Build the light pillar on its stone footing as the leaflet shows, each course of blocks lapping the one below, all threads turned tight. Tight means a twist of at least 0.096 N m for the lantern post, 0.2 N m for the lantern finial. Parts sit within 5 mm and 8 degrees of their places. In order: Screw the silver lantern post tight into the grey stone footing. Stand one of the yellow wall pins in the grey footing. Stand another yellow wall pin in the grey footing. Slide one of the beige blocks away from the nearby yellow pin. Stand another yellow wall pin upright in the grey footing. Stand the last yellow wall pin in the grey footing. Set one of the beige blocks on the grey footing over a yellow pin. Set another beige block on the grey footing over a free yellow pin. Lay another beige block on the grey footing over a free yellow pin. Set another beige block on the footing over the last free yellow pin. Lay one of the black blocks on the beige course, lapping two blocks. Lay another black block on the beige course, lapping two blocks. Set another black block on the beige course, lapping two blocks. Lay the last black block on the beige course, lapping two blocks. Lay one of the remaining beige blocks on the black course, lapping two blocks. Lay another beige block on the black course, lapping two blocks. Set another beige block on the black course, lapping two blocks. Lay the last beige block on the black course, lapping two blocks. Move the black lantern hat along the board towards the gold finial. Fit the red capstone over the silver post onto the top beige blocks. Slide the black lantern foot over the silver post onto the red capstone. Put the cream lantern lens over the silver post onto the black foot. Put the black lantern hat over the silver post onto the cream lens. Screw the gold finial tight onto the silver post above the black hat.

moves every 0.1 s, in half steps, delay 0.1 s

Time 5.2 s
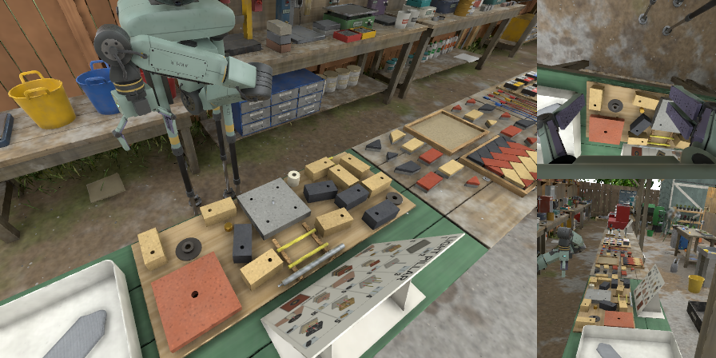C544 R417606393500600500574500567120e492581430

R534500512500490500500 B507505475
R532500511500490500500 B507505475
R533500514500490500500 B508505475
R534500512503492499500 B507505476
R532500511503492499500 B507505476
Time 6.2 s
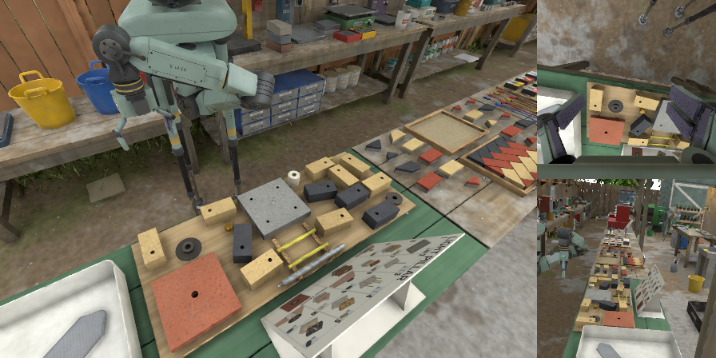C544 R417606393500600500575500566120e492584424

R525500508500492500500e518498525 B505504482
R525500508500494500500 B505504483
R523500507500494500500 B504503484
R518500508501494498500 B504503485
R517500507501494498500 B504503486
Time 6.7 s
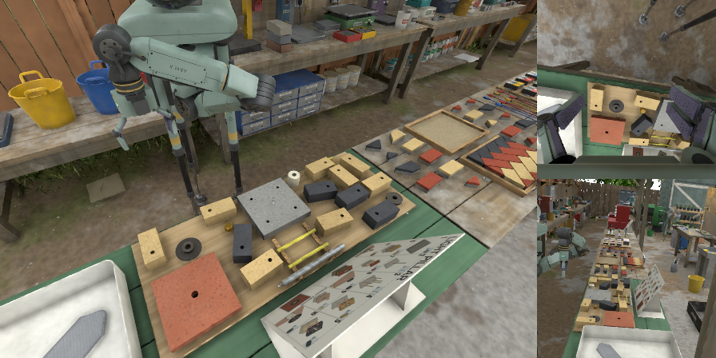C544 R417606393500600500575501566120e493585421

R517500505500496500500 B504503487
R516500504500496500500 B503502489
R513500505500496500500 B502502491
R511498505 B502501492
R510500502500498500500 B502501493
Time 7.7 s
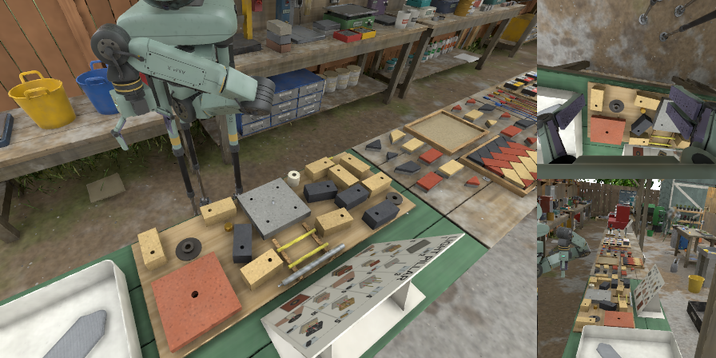C544 R416606393500600499575500566120e492586420

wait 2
R497500503504504502500
R492500509512508503500e493496495
R483500519524516506500e491494492
R474496526533522510500e484492487
R467492532542528513500e481490483
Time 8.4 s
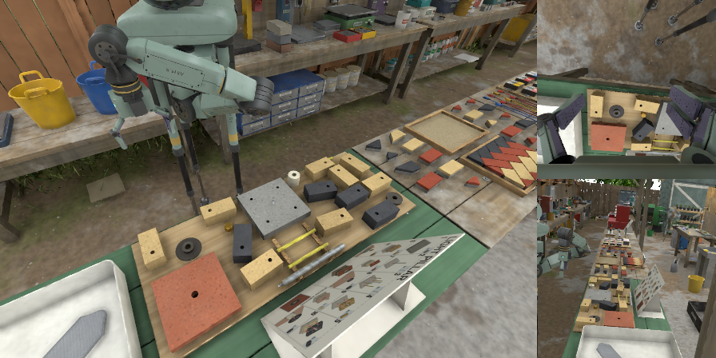C544 R414606396497599511581495559120e490585418

R462482534548532520500e476490479
R457470534554534527500e473488478
R454456531555534534500e471488477
R450442525556532541500e467488475
R448430515558528548500e464486476
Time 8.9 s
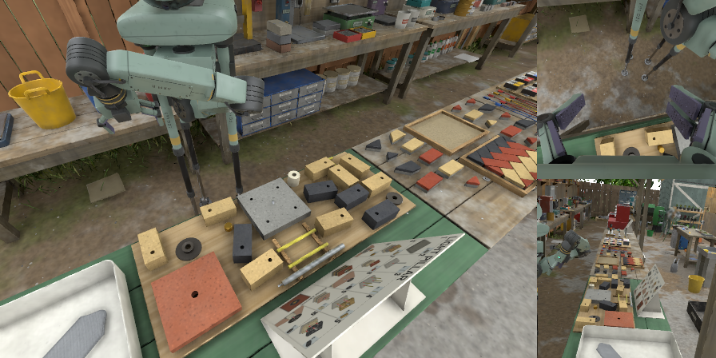C544 R403598404486581556596496529120e483582412

R449418502557522555500e464488476
R453414489550516556500e465490479
R455410477545510558500e465488481
R459412468540504558500e468490482
R468416463534500553500e473490486
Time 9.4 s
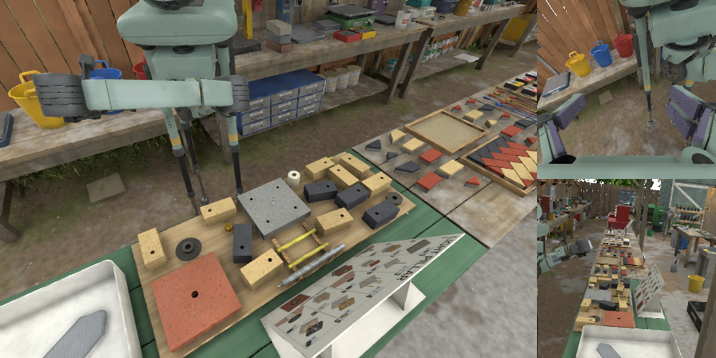C544 R390576402469535588592534519120e473578406

R476426459529496549500e475492487
R480436461523494542500e480492491
R484450465516492535500e483494493
R491464475511494524500e489496495
R495478485507496514500e494500498
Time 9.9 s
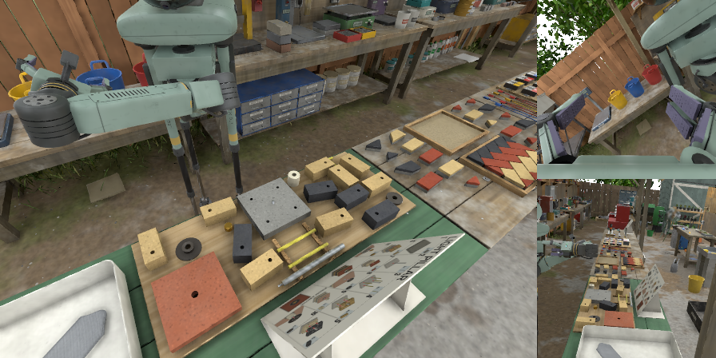C544 R385559392458502591572561532120e467576404

R498492495504498506500e498500499
hold
hold
hold
hold
R498498504498502499500
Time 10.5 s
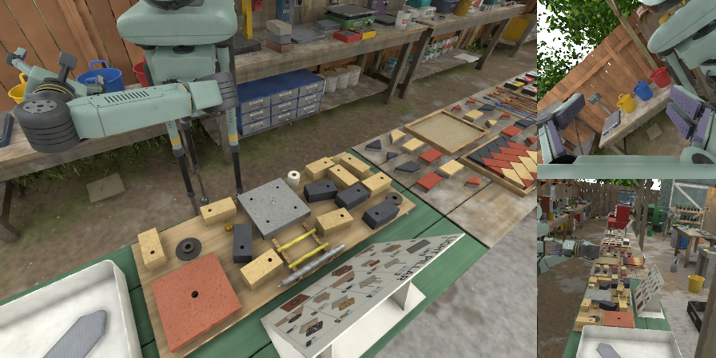C544 R384557391457498590569564534120e467576404

R494494508498504499500
R490490513497506497500e489504491
R486486518495508496500e486506487
R484482523495512496500e479508483
R480478531493514495500e473506482
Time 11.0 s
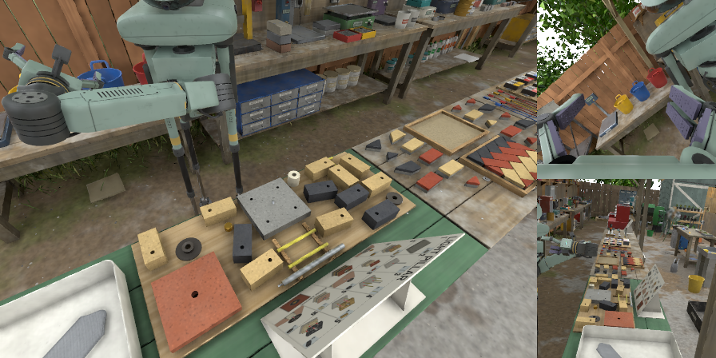C544 R382555393461501592572563530120e465577402

R478474536492516492500e469508480
R478468541492516492500e464508478
R479466543492516494500e460510477
R482464549490516493500e454512474
R483460549490518493500e449512476
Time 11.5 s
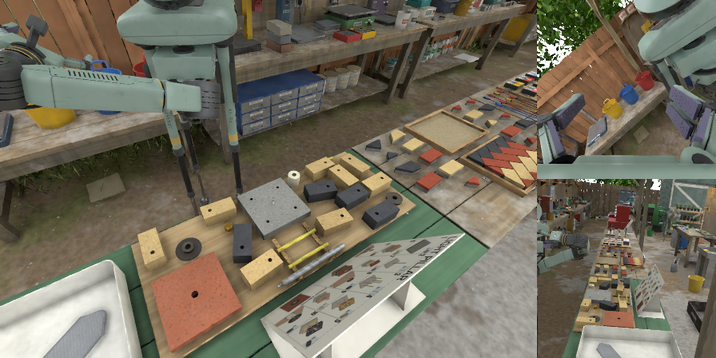C544 R377548403475510596579560515120e456579397

R488456549489516495500e443512476
R492454549489516495500e437518475
R499452548491514496500e434518476
R505452544494514498500e431520479
R510452537497512497500e427522482
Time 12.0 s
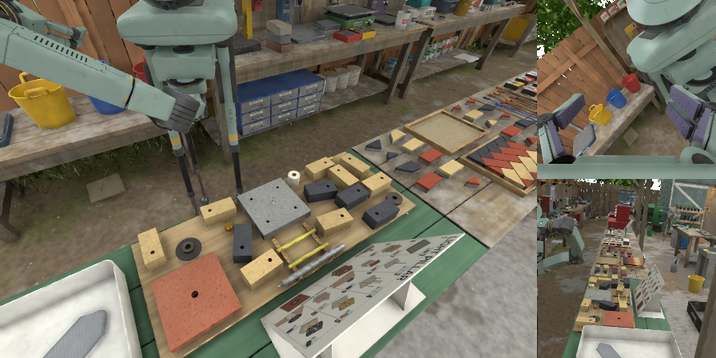C544 R375535417491522597583556495120e437583389

R514452530499510497500e420524484
R517452520503510497500e418524489
R522454509508508497500e414526492
R523458497511508494500e408528498
R521464485517510492500e410528501
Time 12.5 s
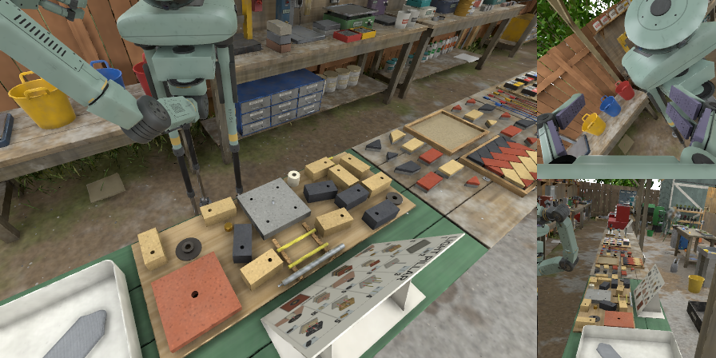C544 R379522423500520598583554489120e415589387

R522468474521514491500e407530509
R525472467524516495500e408528513
R533476462525522502500e412526519
R549478460525530513500e423518524
R573482457528536527500e426514527
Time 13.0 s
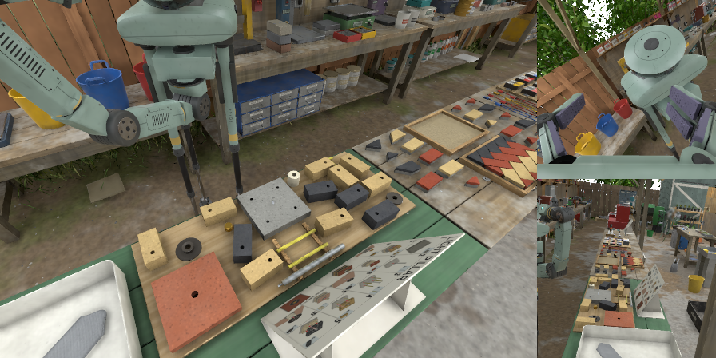C544 R385515416513503599584553488120e396595390

R592492452530540543500e430510531
R608506446532544557500e437506532
R614520435536544565500e446502531
R611538423537542568500e451496534
R597556415538540564500e453496534
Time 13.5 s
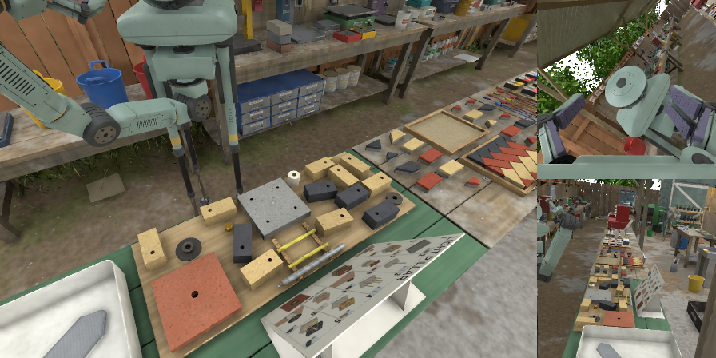C544 R412516400552490585544588483120e377597399

R584570409542536561500e459498530
R569582410541532557500e464500528
R554588414542526550500e470500524
R542594416541522548500e478500521
R530596424539520542500e481500518
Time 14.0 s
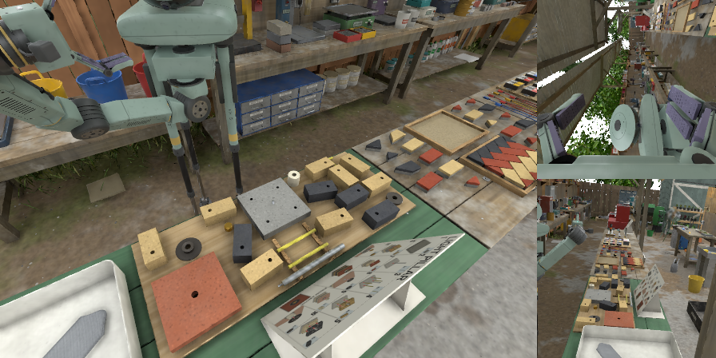C544 R429533379575494566499599511120e370597405

R519596430538518538500e481500518
R509592439538518533500e480500517
R503592442537516531500e482502516
R495590450534516527500e482504516
R489584459528514525500e486502513
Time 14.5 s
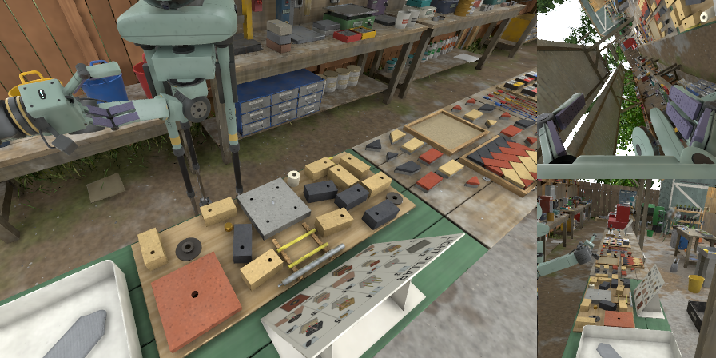C544 R433559360586499552472584547120e365598409

R485580463527514522500e486496518
R485572470526512520500e487498514
R484564476523510516500e490502509
R486554481518508514500e492502508
R487546486514508513500e492500508
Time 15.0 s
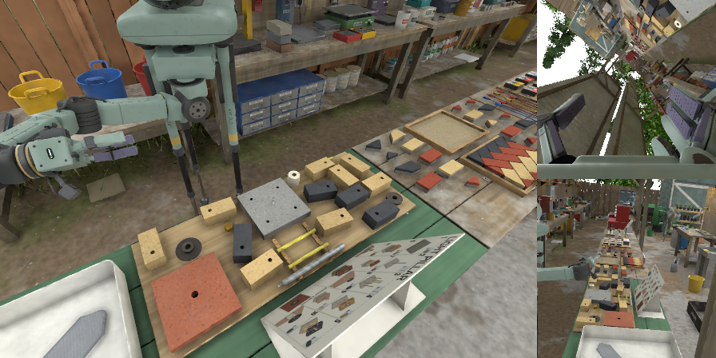C544 R429579351591503542465563570120e361599412

R488536488513506510500e495500507
R489528491510504507500e497498507
R493518495507504505500
hold
R500502500
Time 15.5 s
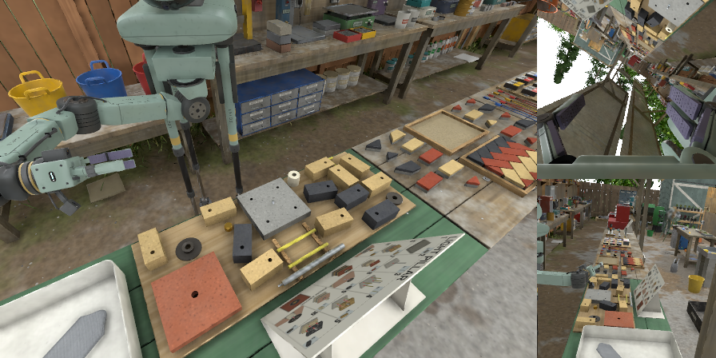C544 R426588348592506538465552578120e360599414

hold
hold
hold
R525512498496502509460
R552528494492504518460
R583544489489508530460
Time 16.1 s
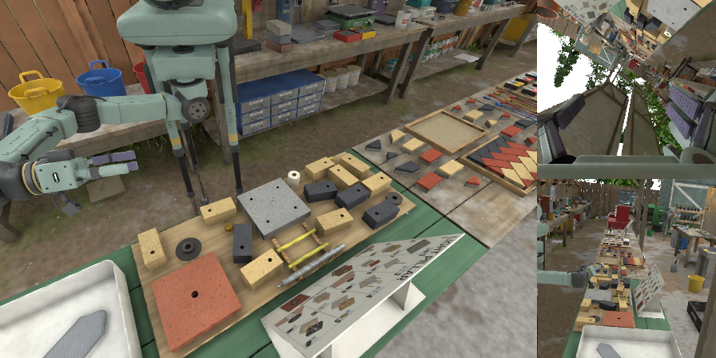C544 R432591348592513536462552577116e361597414

R598554485487510536460
R608560485486510539460e528458490
R608562485487512542460e529474482
R611562484486512544460e537480474
R611562484486514544460e543492464
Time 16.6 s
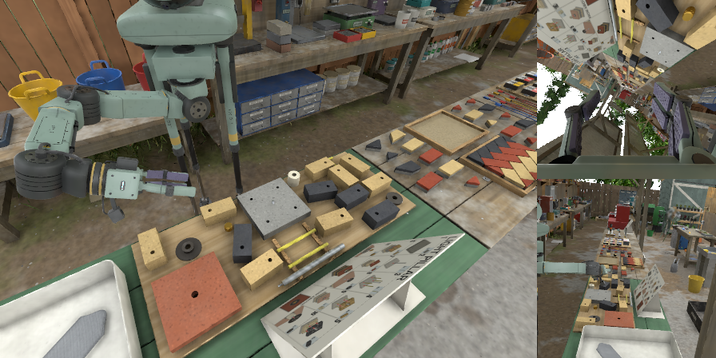C544 R456605344585545526453546575078e366590411

R613560485488514545460e555492458
R611558484490514544460e569496449
R611558484490512544468e583492446
R609560483491512542500e595500445
R611560484490512544500e613504443
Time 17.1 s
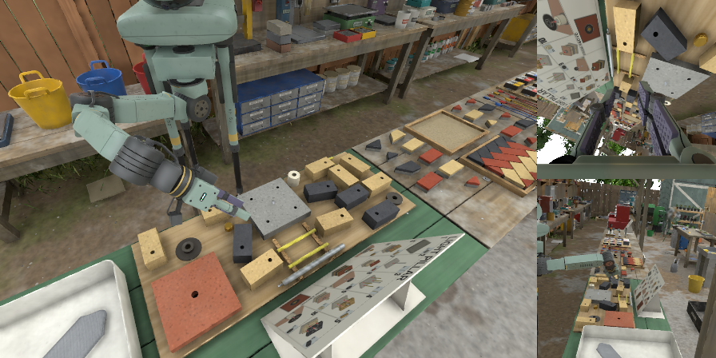C544 R485621340563577513444533576032e383588399

R609560483492514544500e629502450
R611558484494514545500e651490462
R613560485494514545500
R611558484495512543500
R607560484495512542500
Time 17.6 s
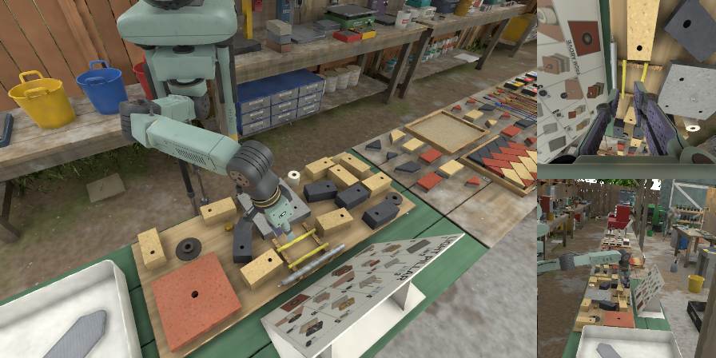C544 R517638336525597503443512581023e429588387

R594562488497512538500
R578564490497510533500
R552564494497506523500
R529560497497504512500
R510540498
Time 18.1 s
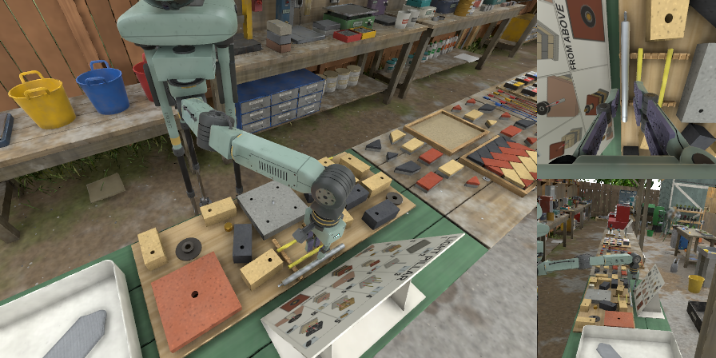C544 R535655333501600501447500585023e466600392

R503516499
hold
hold
hold
R503520499
R503540499501500503500
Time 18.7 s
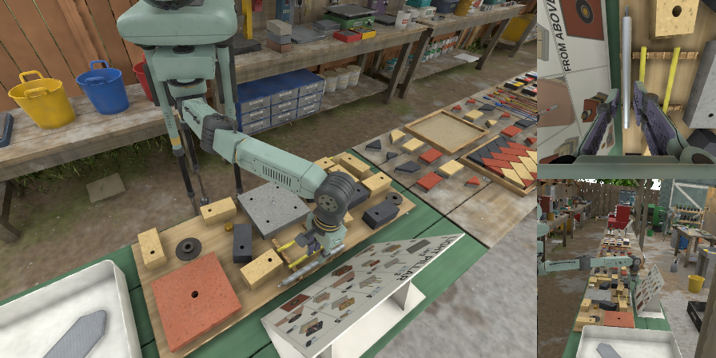C544 R535657333501600500448500585023e466601392

R502556501
R502554501
R500544500
R499532497498500499477
R498518499
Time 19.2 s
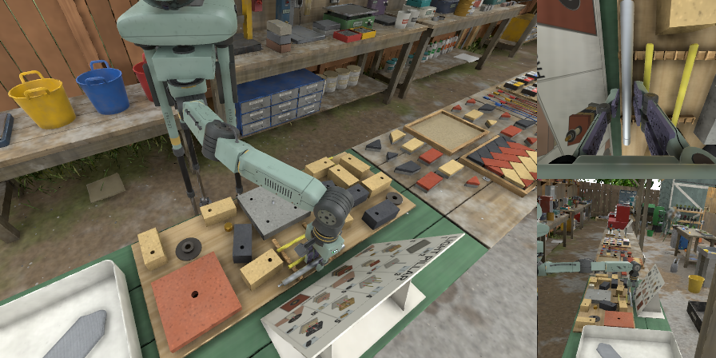C544 R536668333499600500448499585023e467607391

hold
hold
hold
hold
R503494499
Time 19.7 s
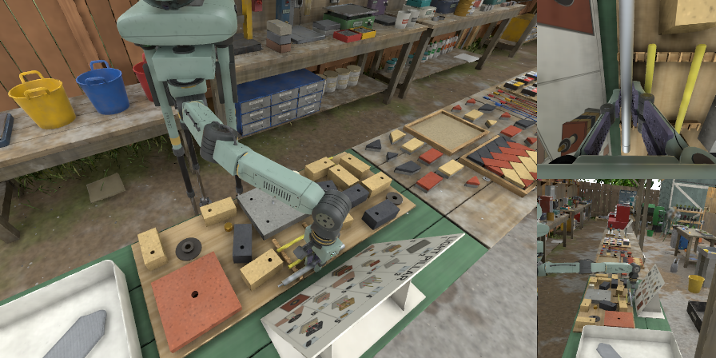C544 R535671333499600500448500585014e466607391

R503470499
R500442500500498500500
R492420508500490500500
R484414517499476502500
R467430532496452505500
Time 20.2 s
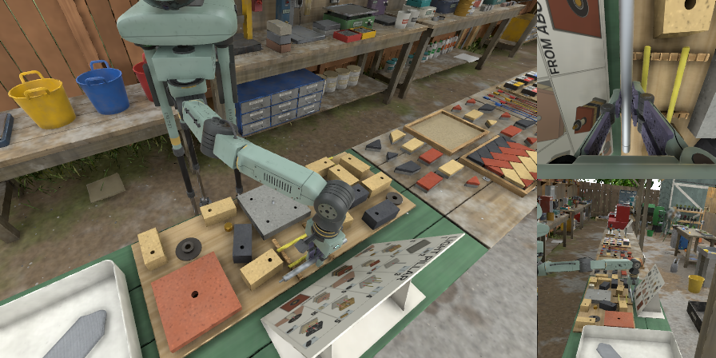C544 R535658334500600499443500582014e464599391

R450450546495430507500
R436466558495414507500
R430472562493406506500e379468484
R432478564492402503500e376498480
R431478566492400503500e377506487
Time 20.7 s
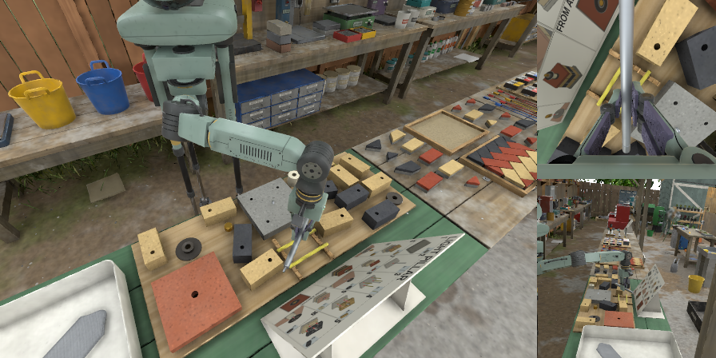C544 R522648346497600492406500534014e441588388

R432478564491402501500e384520492
R431476566492400499500e383526499
R432476564493402497500e386526508
R433476567493400495500
R435478566494402493500
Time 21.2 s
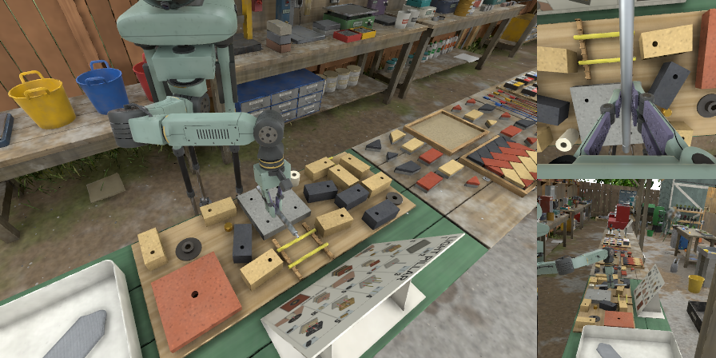C544 R504641363509598484416499446014e409592387

R433478567497400492500
R433478567499400491500e406542528
R433478567500400489500e419552527
R433478567502402490500e435568520
R435480566504404491500e453572515
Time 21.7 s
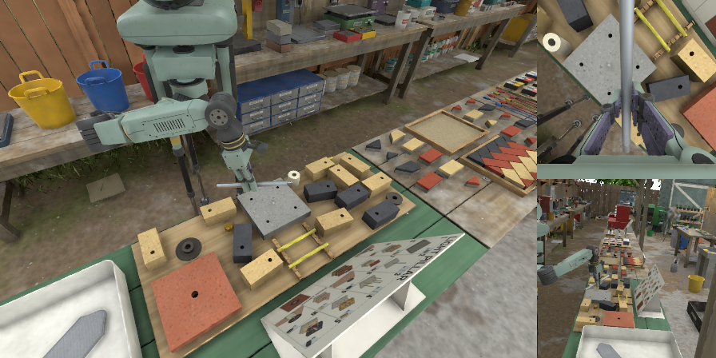C544 R484635383528596499499499400014e380606395

R444482555504418491500
R456484542505436493500
R476490525505464498500
R492496508503486499500
hold
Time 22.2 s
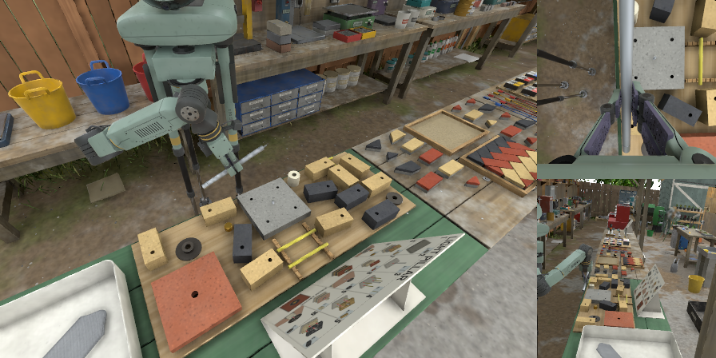C544 R473631394529594517552500414014e376615396

hold
hold
R503502503503498499500
R507504509504492495500e497504501
R516506520509482489500e492506503
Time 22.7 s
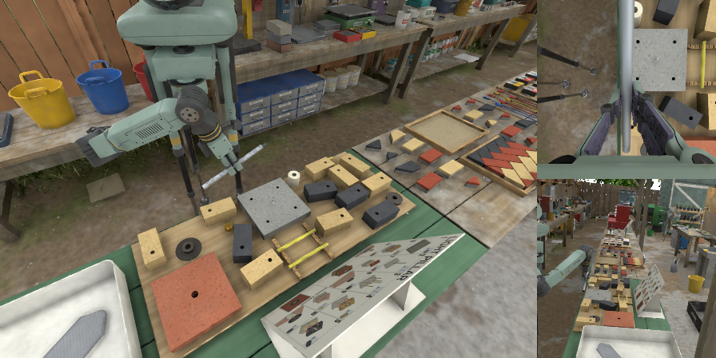C544 R474632395530593520554500416014e376616396

R524508532515474480500e491502507
R531506539522466473500e491506505
R538500540531462468500e497506501
R544490536540462462500e506500496
R548482525547468461500e515502489
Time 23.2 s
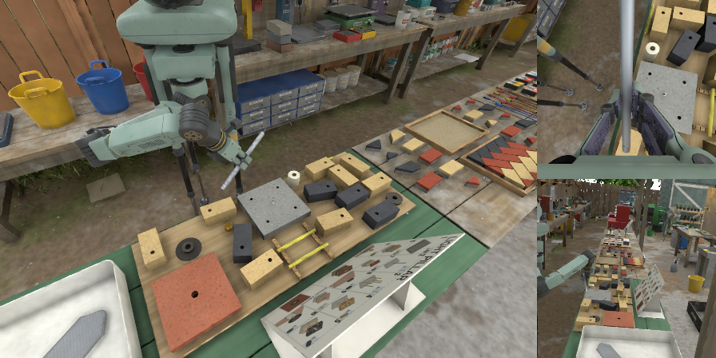C544 R481633403539580546575501434014e375616397

R553474509552476459500e527498483
R553472492554486460500e532494481
R552472474552496463500e529490484
R550474458548506468500e529494484
R546480448540514471500e523496488
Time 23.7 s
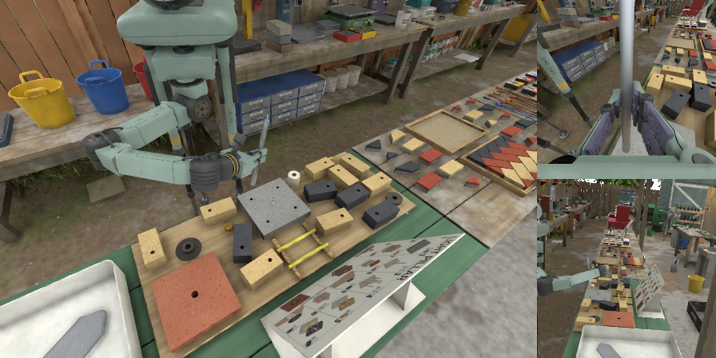C544 R494626402551534579584500446014e381615393

R542488442534520475500e514496493
R533494442526522480500e511500494
R525496450520520484500e505498498
R517498464514516488500e503498499
R508500482
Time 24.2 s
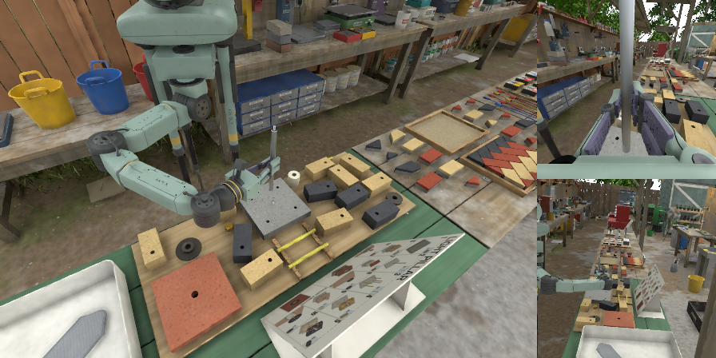C544 R504624388567502574574500433014e386615390

hold
R500500500500500500500
hold
hold
R501526503
R502550505501500498500
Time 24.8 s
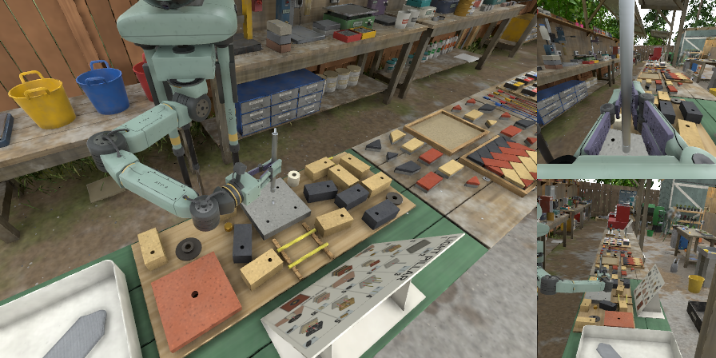C544 R504626386569500573573500431014e386616390

R502560505e501536498
R501552503e503524499
R502532501500500500500e503512499
R502512501
R500506500
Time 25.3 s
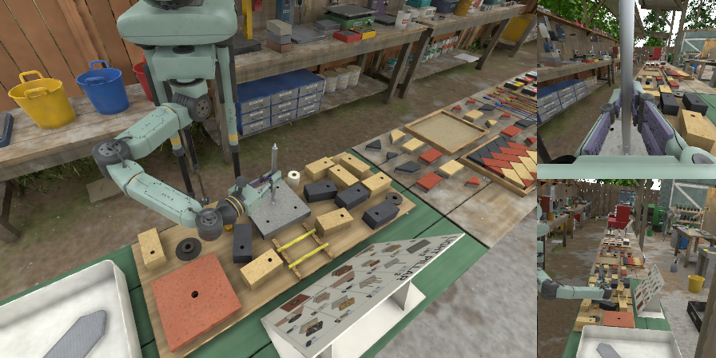C544 R505637387569498573573500431014e387622390

R500508500
R500510500
R500508500
R500506500
hold
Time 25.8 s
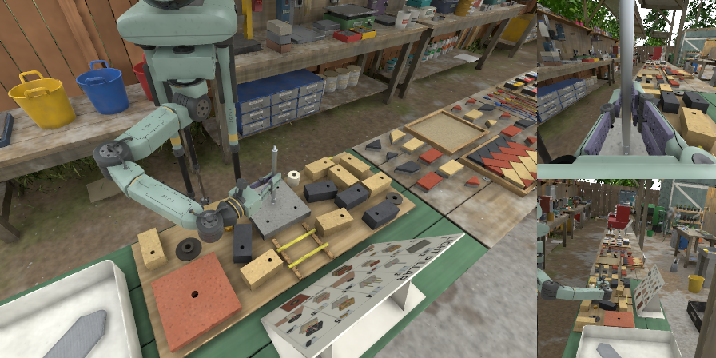C544 R505639387569499573573500431014e387623390

hold
hold
R500504500
R500510500
hold
R499504502500502500500
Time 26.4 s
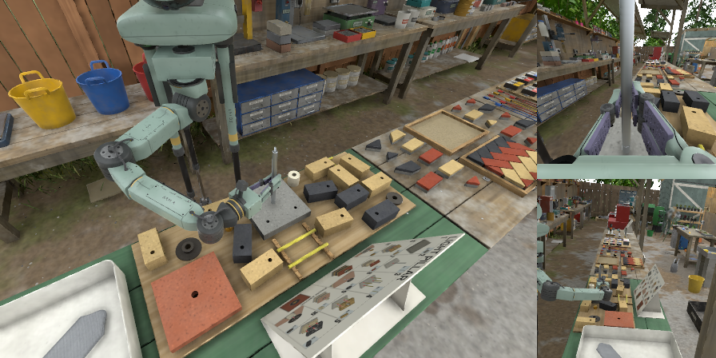C544 R505640387569499573573500431014e387624389

R497504501500516500500
R497504501500530500500
R497504501500538500500e434498539
R497504501499538502500
R497504503499538502500
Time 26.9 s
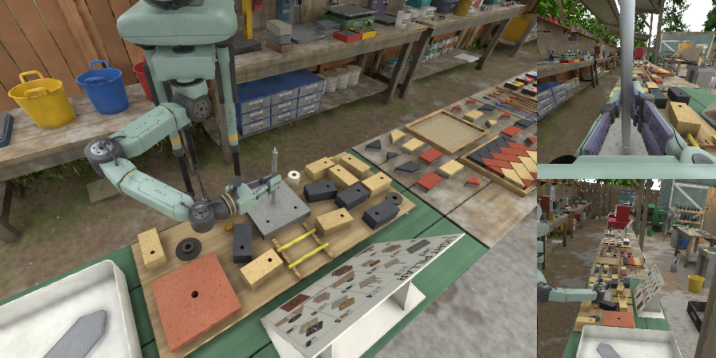C544 R505640387583498556556500417014e378625395

R497504503499538502500
R499504502499536502500
R499504502501536503500
R498504504500538500500
R498504504500534500500
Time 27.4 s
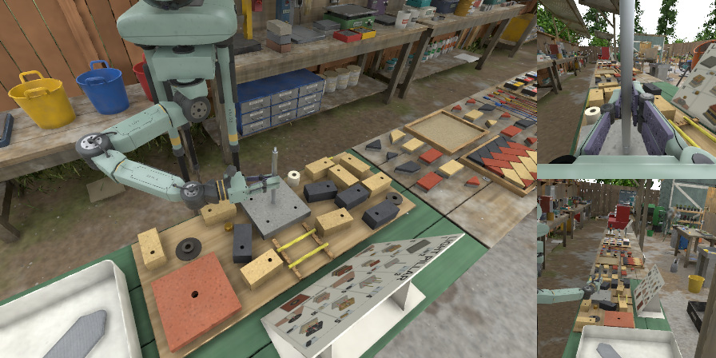C544 R505640387598498521521500402014e362630408

R499504502501522503500
hold
hold
hold
R499504502499500502522
hold
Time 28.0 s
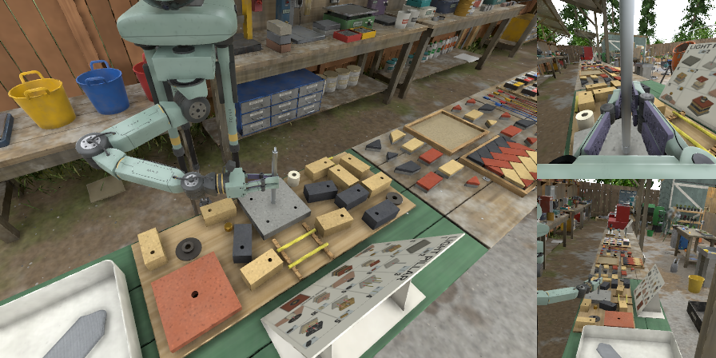C544 R505640388599498511511500401014e359632411

hold
hold
hold
hold
R500494500500498511500
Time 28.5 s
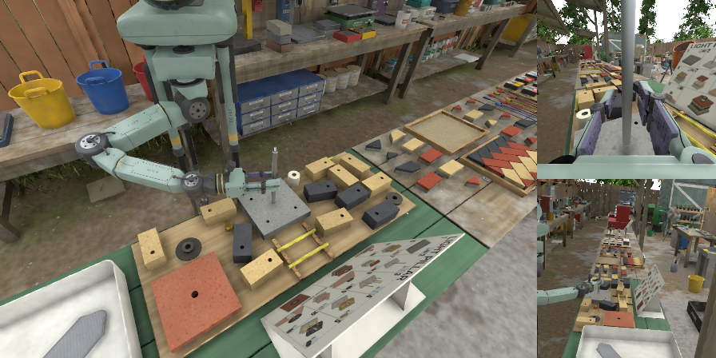C544 R505640388599499511511500401036e359631412

R502484501496496529500
R506474502494494545500
R508470501492492555500e555278499
R506468500490492559500e575286517
R506468502490490559500e582322528
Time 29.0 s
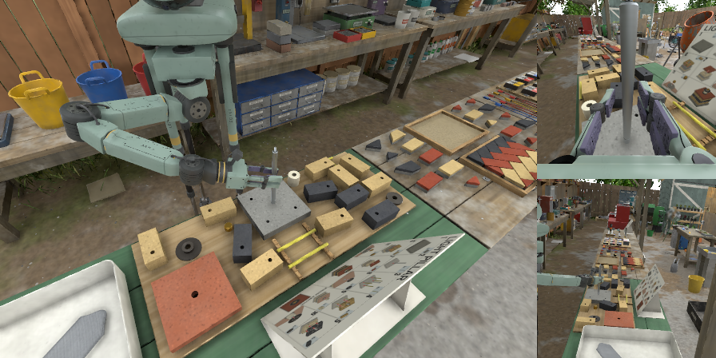C544 R505636388595528515515500401037e365596409

R506468502489490556500e571390517
R506468502488488558500e558450492
R503466499483478560500e566484463
R501462498477462564500e591494443
R498460499471442564500e611516427
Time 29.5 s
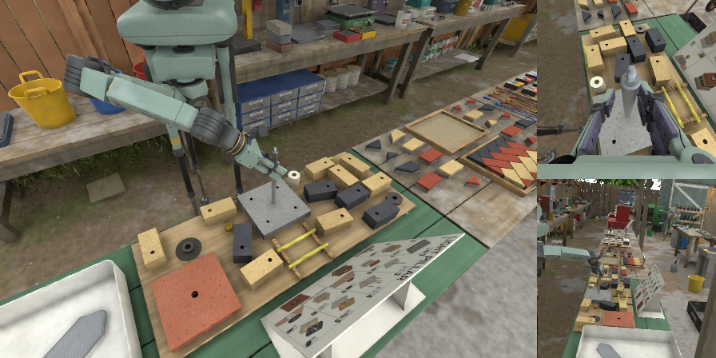C544 R506626388560578519532499405037e388570407

R498460499466426560500e626540418
R496466498462414549500e621558423
R496470498462410538500e608546446
R496480498468400524500
R498490499480394511500
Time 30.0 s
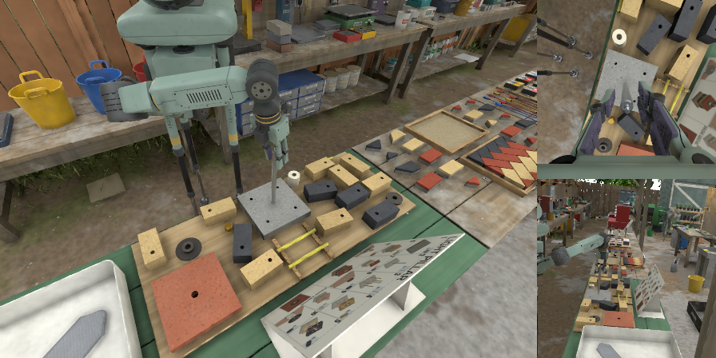C544 R506616388510599512582499443037e413579392

R498498499490388504500e529520488
R500498500493388501500
R499498502496390500500e515522489
R499496502496386498500
R500498500496394498500e504508495
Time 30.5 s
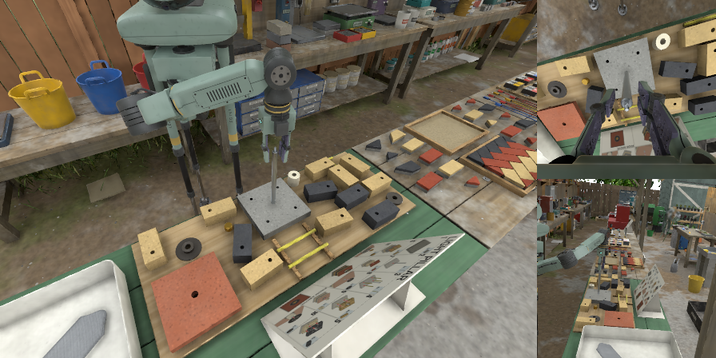C544 R505614388499600503592500538037e421584388

R501498498497402497500e498500499
R500498500499418497500
R500500500499440497500
R500500500498468499500
R500500500500488500500
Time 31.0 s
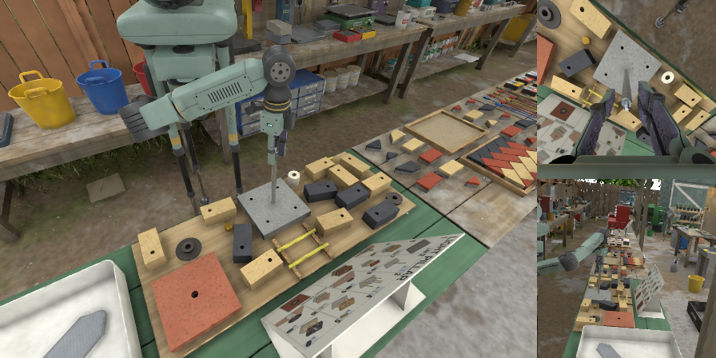C544 R505614388500600500536500593037e422587387

hold
R500500500
hold
hold
hold
R502500501500500500464
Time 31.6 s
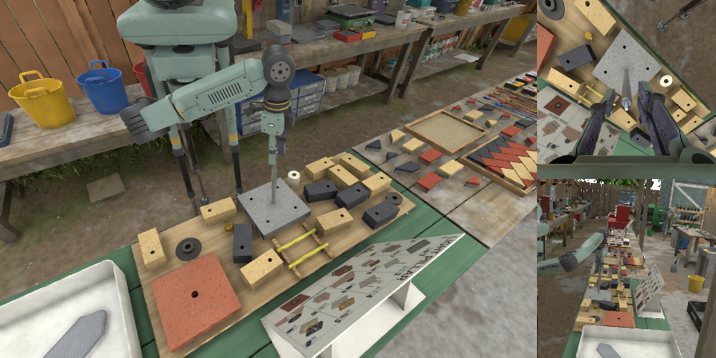C544 R505614388500600500531500595037e422588387

hold
hold
hold
hold
R500500500500500500500
